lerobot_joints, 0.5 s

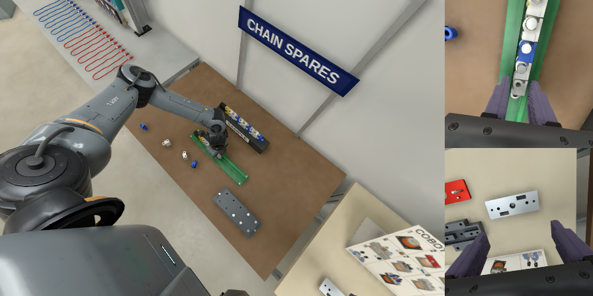R joints -59 123 0 107 -26 2 127, 340 -486 187, 0 0 -100, 0 100 0, 94. L joints 57 45 -103 87 -51 -21 39, 394 283 49, 0 0 -100, 100 3 0, 30. Torso joints 673. Base. Head 47 69. Camera 198 41 921, 25 27 -93, 73 -68 0
{"right_j1.pos": -58.7, "right_j2.pos": 123.4, "right_j3.pos": 0.4, "right_j4.pos": 106.8, "right_j5.pos": -26.1, "right_j6.pos": 1.6, "right_j7.pos": 127.1, "right_grip.pos": 100, "left_j1.pos": 56.9, "left_j2.pos": 45.2, "left_j3.pos": -103.0, "left_j4.pos": 86.8, "left_j5.pos": -51.1, "left_j6.pos": -20.6, "left_j7.pos": 38.5, "left_grip.pos": 32, "t1.pos": 673.5, "forward.pos": 0.0, "left.pos": 0.0, "turn_left.pos": 0.0, "pan.pos": 46.9, "tilt.pos": 68.7}

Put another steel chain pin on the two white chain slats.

{"right_j1.pos": -58.4, "right_j2.pos": 123.4, "right_j3.pos": 0.3, "right_j4.pos": 106.9, "right_j5.pos": -26.2, "right_j6.pos": 1.6, "right_j7.pos": 127.0, "right_grip.pos": 100, "left_j1.pos": 59.5, "left_j2.pos": 46.4, "left_j3.pos": -103.4, "left_j4.pos": 92.9, "left_j5.pos": -54.2, "left_j6.pos": -22.1, "left_j7.pos": 43.3, "left_grip.pos": 32, "t1.pos": 672.5, "forward.pos": 0.0, "left.pos": -0.1, "turn_left.pos": 0.0, "pan.pos": 46.8, "tilt.pos": 68.7}
